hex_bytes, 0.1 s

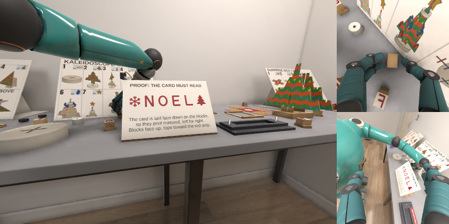R 207 -219 158, -92 40 4, -9 -30 95, 126, tips 0 -75 146, 12 74 147, -12 74 147. L -193 87 469, -59 78 23, 37 0 93, 37, tips 0 27 146, 12 -27 147, -12 -27 147. Base. Camera 130, 0 21 98, 100 0 0

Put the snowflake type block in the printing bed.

8008008008008008000008008008008008008008008008007DA8048377F07F580BB38800800800800800800800800800800800800
